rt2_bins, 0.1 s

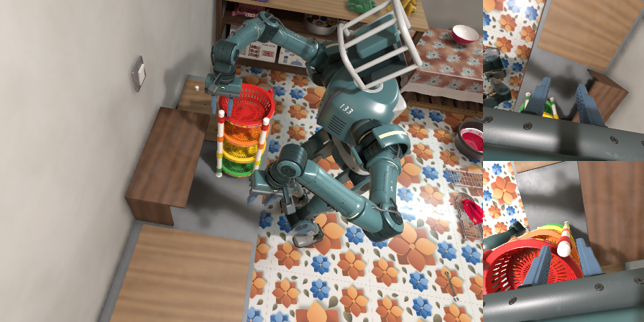R 530 -34 415, 7 18 -98, 93 -38 0, 40. L 503 314 417, 24 -5 -97, 95 -22 24, 40. Base. Camera 714 675 1219, -20 -52 -83, -96 25 8

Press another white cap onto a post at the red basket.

0 128 125 134 128 128 126 163 128 128 128 128 128 128 163 128 128 128
